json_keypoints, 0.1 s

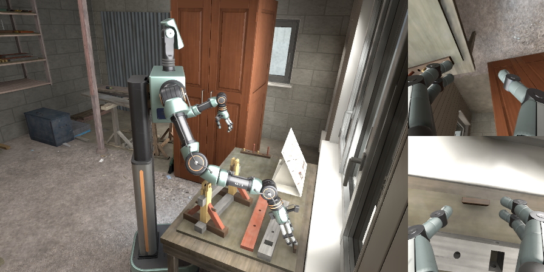R 569 -591 81, 47 -26 -85, -35 -93 9, 76, tips 0 -47 145, 12 46 147, -12 46 146. L 438 341 204, 16 10 -98, -67 74 -4, 72, tips 0 45 145, 12 -45 147, -12 -44 146. Base. Camera 77 -1409 915, 11 91 -40, 99 -11 3
{"right": {"points": [513.5, -559.9, 182.8, 586.3, -545.9, 76.9, 552.4, -635.4, 85.4], "thumb": [0.0, -47.1, 145.2], "index": [11.5, 46.3, 146.7], "middle": [-11.5, 45.7, 146.3]}, "left": {"points": [418.2, 329.2, 321.7, 406.9, 375.6, 202.3, 468.7, 306.9, 205.5], "thumb": [0.0, 45.3, 145.5], "index": [11.5, -44.7, 146.9], "middle": [-11.5, -43.7, 146.1]}, "base": [0.0, 0.0, 0.000]}

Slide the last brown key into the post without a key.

{"right": {"points": [525.1, -564.8, 164.9, 597.4, -549.8, 58.7, 563.5, -639.4, 66.6], "thumb": [0.0, -47.3, 145.2], "index": [11.5, 46.0, 146.6], "middle": [-11.5, 46.1, 146.3]}, "left": {"points": [418.9, 329.1, 321.4, 407.4, 375.6, 202.0, 469.4, 306.7, 205.2], "thumb": [0.0, 45.0, 145.4], "index": [11.5, -45.2, 146.8], "middle": [-11.5, -44.1, 146.1]}, "base": [0.0, 0.1, 0.000]}
